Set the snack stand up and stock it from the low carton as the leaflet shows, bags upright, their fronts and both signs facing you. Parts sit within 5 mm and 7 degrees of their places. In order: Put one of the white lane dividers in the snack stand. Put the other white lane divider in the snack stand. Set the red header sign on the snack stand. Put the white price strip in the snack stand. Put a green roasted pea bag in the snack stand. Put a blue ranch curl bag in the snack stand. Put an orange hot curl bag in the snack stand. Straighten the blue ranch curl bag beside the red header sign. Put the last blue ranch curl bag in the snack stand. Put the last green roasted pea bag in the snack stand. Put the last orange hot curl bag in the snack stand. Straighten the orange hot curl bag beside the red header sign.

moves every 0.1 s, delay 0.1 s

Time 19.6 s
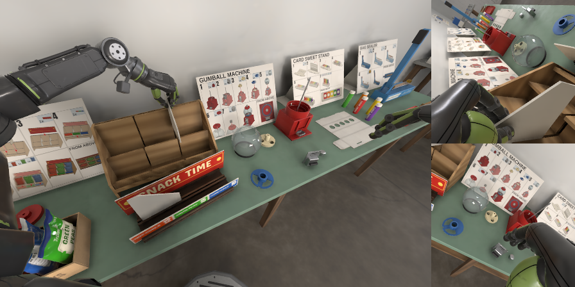C545 R595561306500600500469500595096t515488623i521606624m504606625r487607622l472604602e635547224 L459584382496597525403503475000t516462624i521447626m505449624r487452622l472451609e397542302 E509545

L500511497e499504500
L500509498
L500508498
L500505498
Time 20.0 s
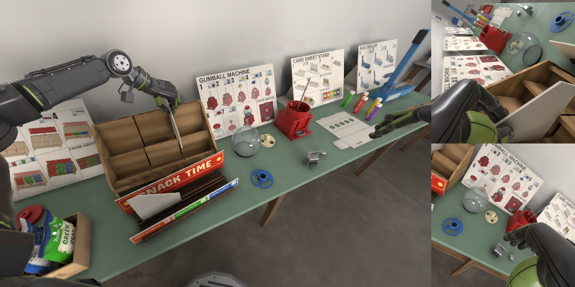C545 R595561306500600500469500595096t515488623i521606624m504606625r487607622l472604602e635547224 L459589381496597525403503475000t516462624i521447626m505449624r487452622l472451609e396544302 E509545

L500502498i499513494r500501500
hold
hold
hold
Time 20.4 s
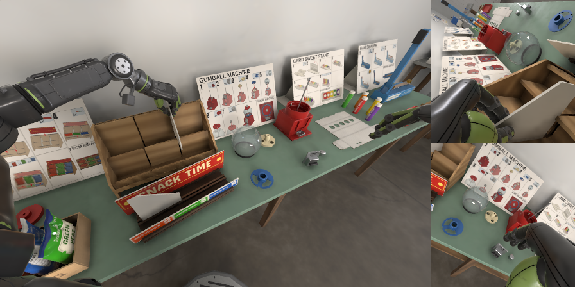C545 R595561306500600500469500595096t515488623i521606624m504606625r487607622l472604602e635547224 L459590381496597525403503475000t516462624i521448626m505449624r487451622l472451609e396544302 E509545

L499500499501500501500i499512495r501503499
L499501499502500501500
L500502499504499502500
L500503498506499503500
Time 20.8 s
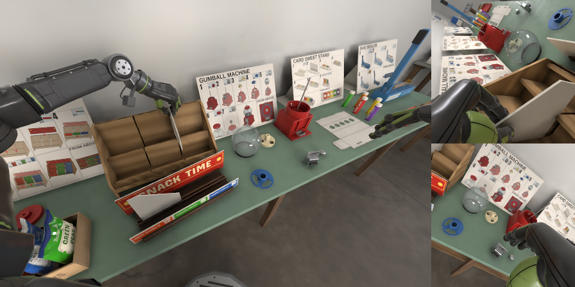C545 R595561306500600500469500595096t515488623i521606624m504606625r487607622l472604602e635547224 L459591381495596527403502475000t516462624i520448626m505449624r488452622l472451609e396545302 E509545

L499505498506499502500
L499508498506499502500
L500514497504500502500
L501518496502500501500
